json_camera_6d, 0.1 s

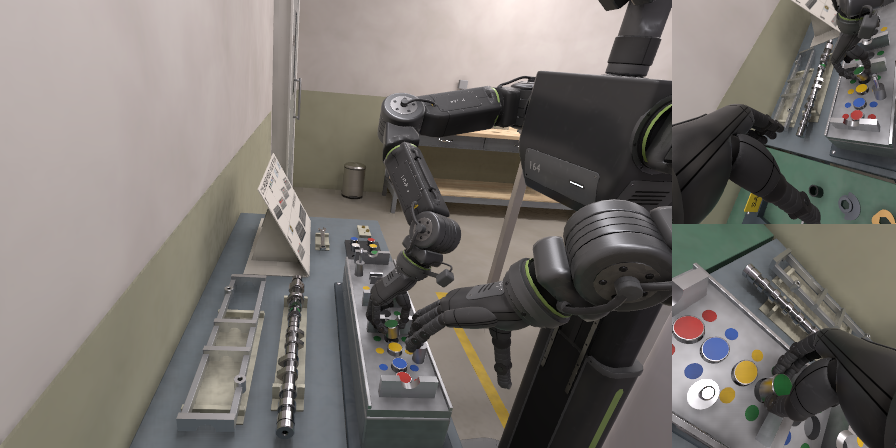R 108 195 746, 16 90 40, -99 16 2, 22, tips 12 22 105, 20 55 105, 6 58 105, -8 34 50, -18 34 45. L 143 152 443, -8 92 39, 79 30 -54, 81, tips 13 10 103, 18 -89 104, 3 -90 105, -11 -90 102, -24 -88 86. Base. Camera 1454, 8 -91 -40
{"right": {"position": [0.108, 0.195, 0.746], "rotation": [0.048, 0.398, -0.916, -0.987, 0.161, 0.018], "gripper": 0.022, "thumb": [0.012, 0.022, 0.105], "index": [0.020, 0.055, 0.105], "middle": [0.006, 0.058, 0.105], "ring": [-0.008, 0.034, 0.050], "little": [-0.018, 0.034, 0.045]}, "left": {"position": [0.143, 0.152, 0.443], "rotation": [0.611, -0.264, 0.746, 0.787, 0.304, -0.537], "gripper": 0.081, "thumb": [0.013, 0.010, 0.103], "index": [0.018, -0.089, 0.104], "middle": [0.003, -0.090, 0.105], "ring": [-0.011, -0.090, 0.102], "little": [-0.024, -0.088, 0.086]}, "base": [0.000, 0.000, 0.000]}

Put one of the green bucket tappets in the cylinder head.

{"right": {"position": [0.107, 0.204, 0.749], "rotation": [0.049, 0.398, -0.916, -0.987, 0.162, 0.018], "gripper": 0.007, "thumb": [0.012, 0.029, 0.103], "index": [0.019, 0.051, 0.104], "middle": [0.006, 0.054, 0.104], "ring": [-0.008, 0.035, 0.050], "little": [-0.018, 0.034, 0.045]}, "left": {"position": [0.143, 0.152, 0.443], "rotation": [0.611, -0.264, 0.746, 0.787, 0.303, -0.537], "gripper": 0.081, "thumb": [0.013, 0.010, 0.103], "index": [0.018, -0.089, 0.104], "middle": [0.003, -0.090, 0.105], "ring": [-0.011, -0.090, 0.102], "little": [-0.024, -0.088, 0.086]}, "base": [0.000, 0.000, 0.000]}
